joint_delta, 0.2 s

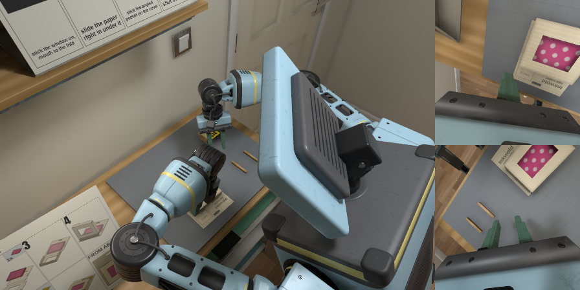R joints 114 27 -87 76 -73 96 -87, 532 -128 103, -29 15 -94, 65 76 -8, 32. L joints 121 23 -96 110 90 -101 82, 431 112 93, 2 29 -96, -8 -95 -29, 0. Torso joints 414. Base. Camera 90 478 990, 38 -52 -76, -79 -61 3

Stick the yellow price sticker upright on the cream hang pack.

R537440449424421573356500 L470542531484550522619500 B500500500
